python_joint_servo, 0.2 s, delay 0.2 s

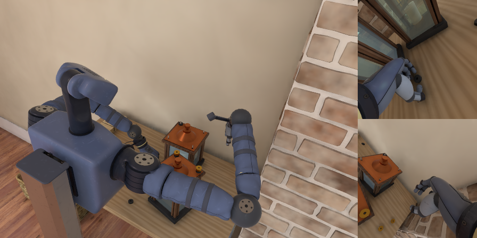R joints 79 85 -58 115 91 -71 12, 477 -366 1204, 5 2 -100, 94 33 6, 38, tips 15 21 124, 24 73 126, 6 74 126, -10 40 66, -21 39 59. L joints 74 26 -114 93 90 -26 -27, 435 -4 837, 0 0 -100, -3 100 0, 23, tips 17 -20 106, 16 -73 108, 6 -44 74, -10 -40 66, -22 -39 59. Torso joints 781. Base. Camera -450 -606 1994, 71 36 -61, 51 -86 7
right.servo_j([1.387, 1.488, -1.005, 2.011, 1.590, -1.232, 0.206])
right.gripper.move(0.038)
right.move_thumb(0.015, 0.021, 0.124)
right.move_index(0.024, 0.073, 0.126)
right.move_middle(0.006, 0.074, 0.126)
right.move_ring(-0.010, 0.040, 0.066)
right.move_little(-0.021, 0.039, 0.059)
left.servo_j([1.289, 0.458, -1.986, 1.630, 1.566, -0.456, -0.469])
left.gripper.move(0.023)
left.move_thumb(0.017, -0.020, 0.106)
left.move_index(0.016, -0.073, 0.108)
left.move_middle(0.006, -0.044, 0.074)
left.move_ring(-0.010, -0.040, 0.066)
left.move_little(-0.022, -0.039, 0.059)
torso.move(0.781)
base.move(0.000, 0.000, 0.000)

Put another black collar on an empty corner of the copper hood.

right.move_ring(-0.010, 0.041, 0.065)
right.move_little(-0.021, 0.039, 0.058)
left.servo_j([1.283, 0.456, -1.987, 1.626, 1.562, -0.453, -0.471])
left.gripper.move(0.022)
left.move_thumb(0.017, -0.023, 0.106)
left.move_index(0.017, -0.071, 0.108)
left.move_middle(0.006, -0.044, 0.075)
left.move_little(-0.021, -0.039, 0.059)
